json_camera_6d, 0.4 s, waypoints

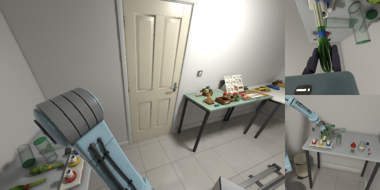R -450 248 571, -46 50 73, -69 31 -65, 34. Base. Camera 1541, 0 -90 -43
{"arm": {"position": [-0.450, 0.248, 0.571], "rotation": [0.559, 0.804, -0.202, -0.688, 0.313, -0.655], "gripper": 0.034}, "base": [0.000, 0.000, 0.000]}

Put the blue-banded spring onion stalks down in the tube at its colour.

{"arm": {"position": [-0.469, 0.246, 0.587], "rotation": [0.435, 0.900, -0.033, -0.692, 0.310, -0.652], "gripper": 0.034}, "base": [0.000, 0.000, -0.001]}
